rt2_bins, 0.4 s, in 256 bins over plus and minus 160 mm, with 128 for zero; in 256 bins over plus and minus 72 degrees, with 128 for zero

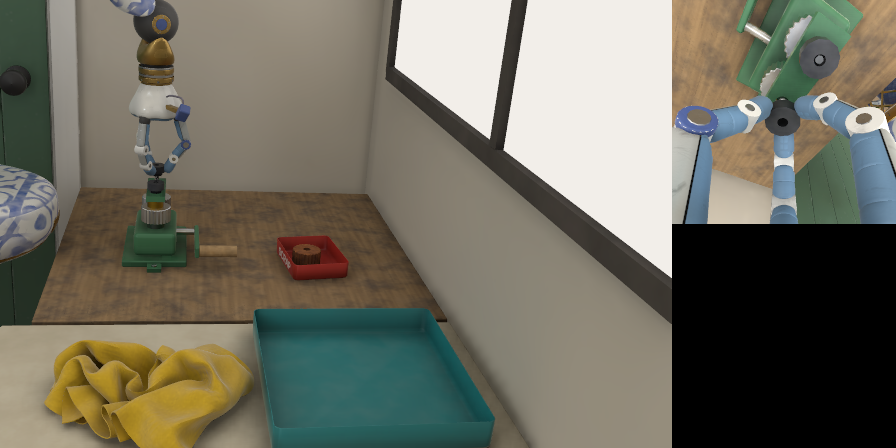R 400 56 151, 1 0 -100, -100 -2 -1, 22, tips 0 -19 146, 16 9 146, -17 10 146. Base. Camera 444 -1360 586, 19 92 -35, 98 -17 8

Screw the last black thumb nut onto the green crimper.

0 128 128 125 128 128 128 242 128 128 128 128 128 128 128 128 128 128 128 128
